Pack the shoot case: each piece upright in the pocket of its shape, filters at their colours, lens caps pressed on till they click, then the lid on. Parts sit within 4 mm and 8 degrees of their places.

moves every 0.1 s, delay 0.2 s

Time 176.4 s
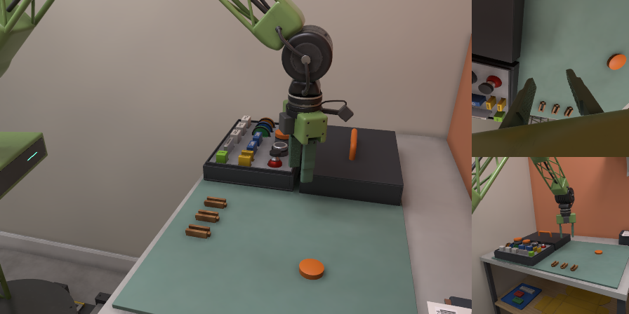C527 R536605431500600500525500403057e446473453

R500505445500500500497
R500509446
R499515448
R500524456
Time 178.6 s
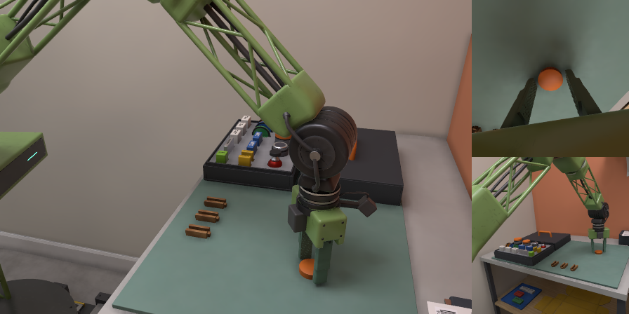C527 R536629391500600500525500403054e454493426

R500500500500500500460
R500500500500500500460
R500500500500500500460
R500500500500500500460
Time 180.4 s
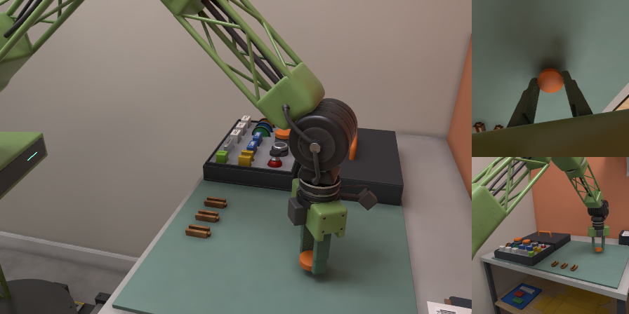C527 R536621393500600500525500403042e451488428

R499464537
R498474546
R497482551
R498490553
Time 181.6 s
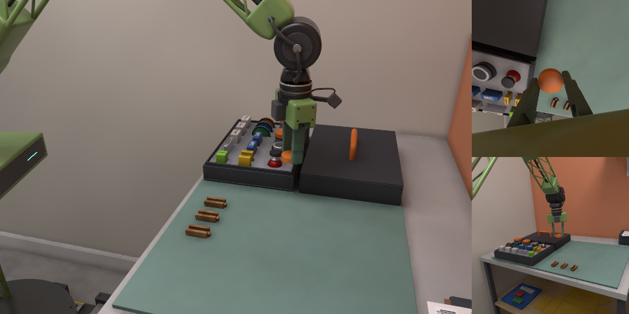C527 R533603455500600500525500403042e443468467

R498502554
R498505550
R498508545
R498510534
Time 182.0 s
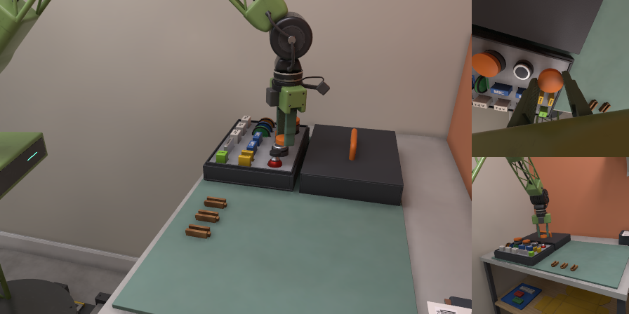C527 R532604478500600500525500403042e443467480

R499511522
R500509509
R500507503
hold
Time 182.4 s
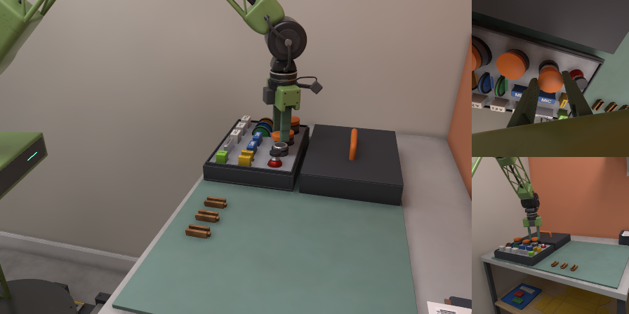C527 R531609489500600500524500403042e445469486

hold
hold
R500505500
R500509500
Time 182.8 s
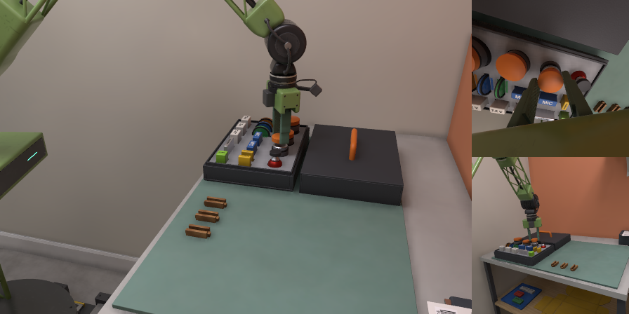C527 R531609489500600500525500403042e445469486

R501510500
R500507500
R500505500
R500504500
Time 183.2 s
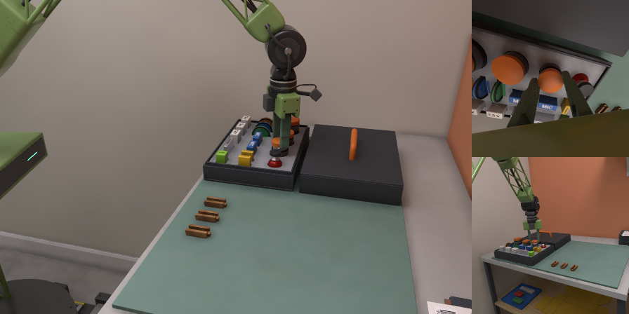C527 R531613489500600500525500403042e447471486

R500504500
R500503500
R500503500
hold
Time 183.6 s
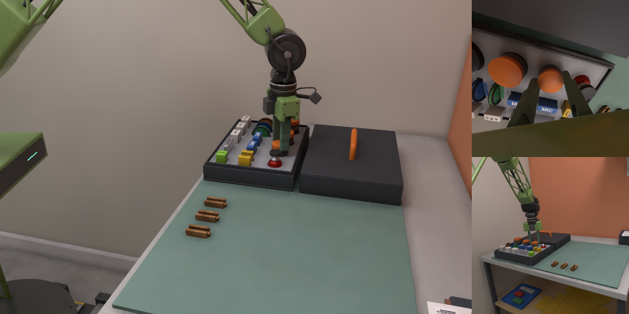C527 R531614489500600500525500403042e447472486

hold
R500504500
R500506500
R500508500
R500509500
R500509500
hold
R500505500
R500501500
R500497500
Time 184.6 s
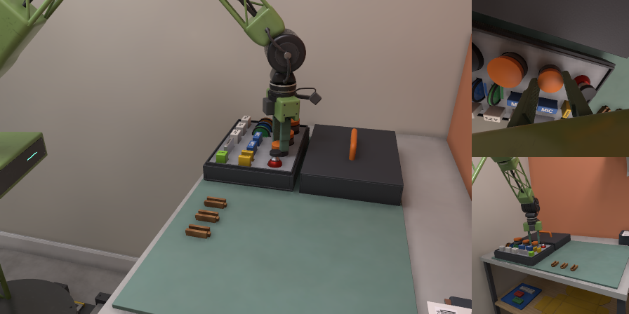C527 R531615489500600500525500403042e448472486

R500494500
R500494500
R500496500
hold
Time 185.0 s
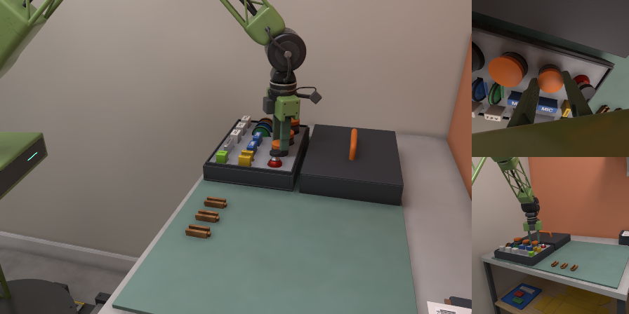C527 R531613489500600500525500403042e447471486

hold
hold
R500502500
R500505500
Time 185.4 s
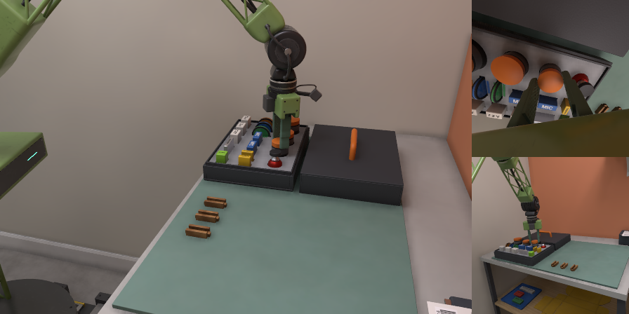C527 R531613489500600500525500403042e447471486

R500505500
R500503500500500500510
R500501500500500500508
hold
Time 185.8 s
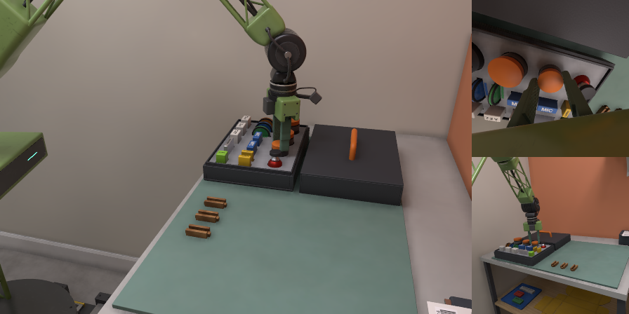C527 R531614489500600500525500403043e447472486

hold
R500499500
R500492500
R501483500500499500500
R507473500500495500500
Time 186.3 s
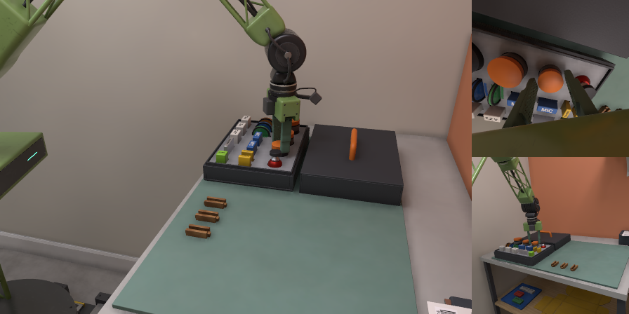C527 R531614489500600500525500403050e447471486

R515469500500490500500
R522474499500486500500
R526482499500484500496
R528490499500482500500
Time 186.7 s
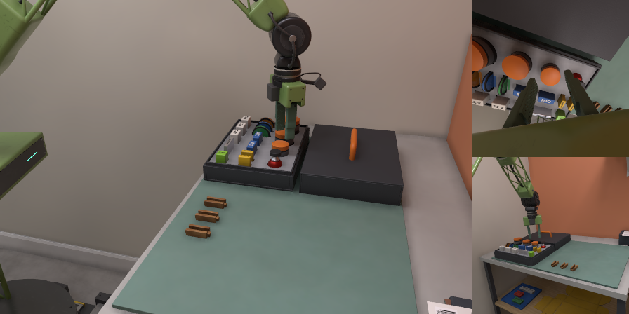C527 R536602489500600500535500406050e445469486

R527494499500482500500
R526496499500483499500
R526498500500483499496
R527500500500482500500
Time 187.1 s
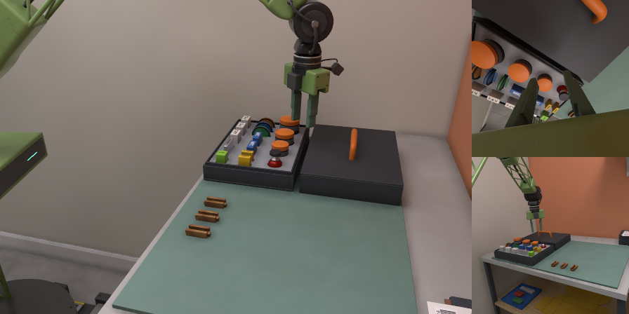C527 R547598488499600500558501418046e450474485

R527501499500482500500
R527501499500483500500
R527501499500483499496
R527504499500482499500
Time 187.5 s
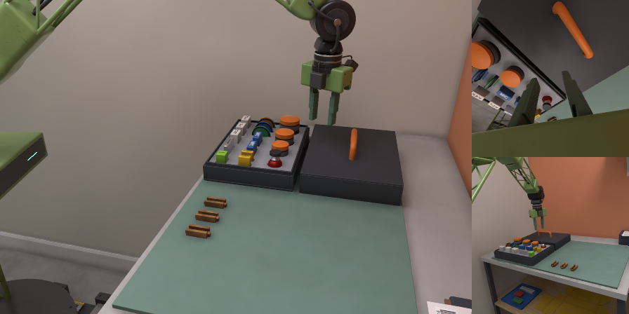C527 R559598488500600500577501437042e457483485

R526504499500483500500
R525505499500484500500
R522508499500486499500
R516509499500489499500
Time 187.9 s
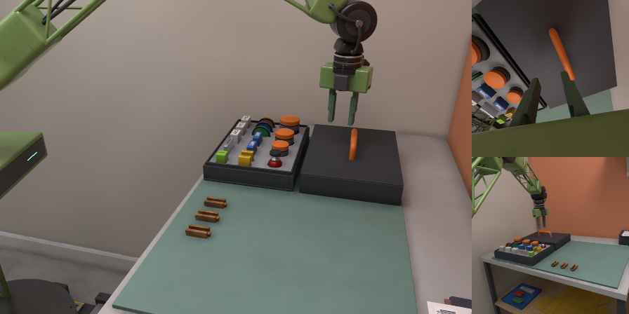C527 R571599488499600500591501459038e465492485

R511511500500493500500
R506510500500496500500
R502506500
R500502500
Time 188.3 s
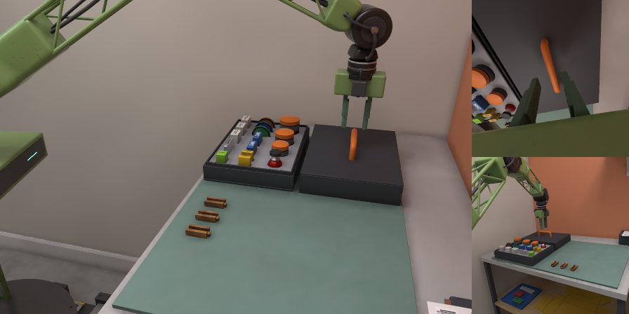C527 R577603488499600500596501473038e469499485

hold
hold
hold
R499506500
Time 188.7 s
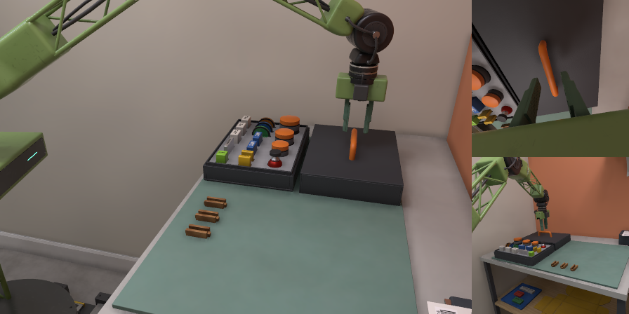C527 R577604488500600500596500473038e469499485

R499512500
R500517500
R500518500
R500516500
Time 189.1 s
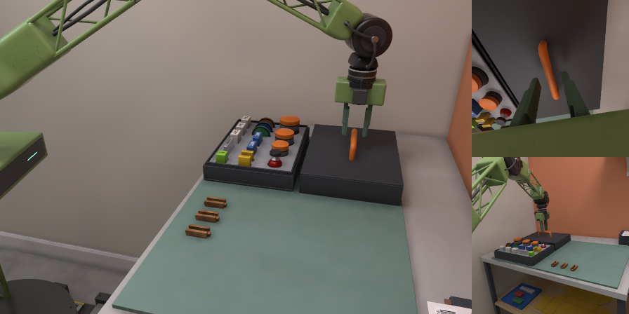C527 R577609488500600500596500473038e470500485

R500512500
R500506500
hold
hold
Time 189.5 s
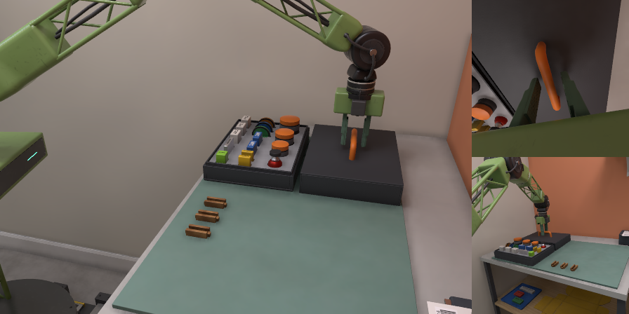C527 R577614488500600500596500473038e472503485

R500500500500500500462
hold
hold
hold
hold
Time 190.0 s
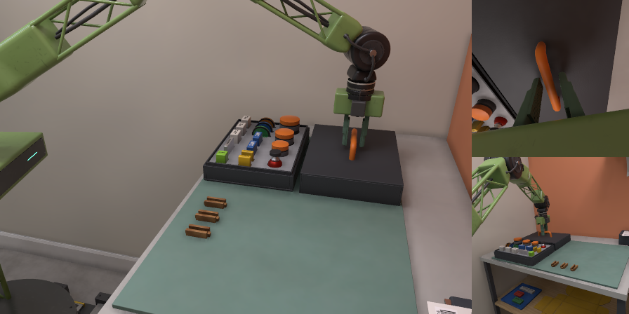C527 R577614488500600500596500473018e472503485

hold
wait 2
R500491500
R500481500
R497465500
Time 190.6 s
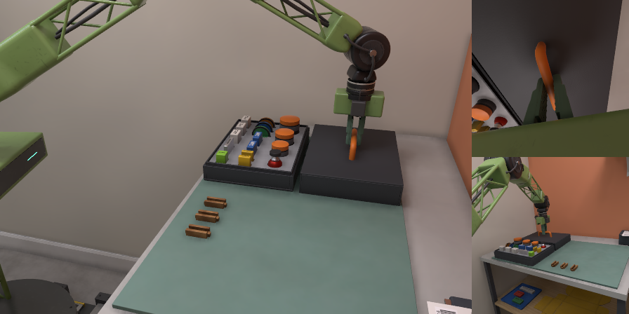C527 R577614488500600500596500473013e472502485

R493454502
R485449504
R476452507
R465460510
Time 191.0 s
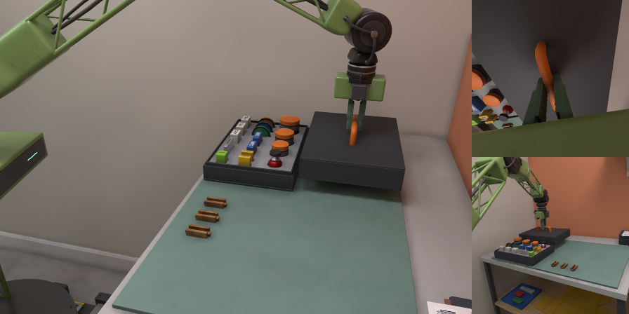C527 R575598488500600500596500473013e465492486

R458469513
R452480515
R449489515
R447495515
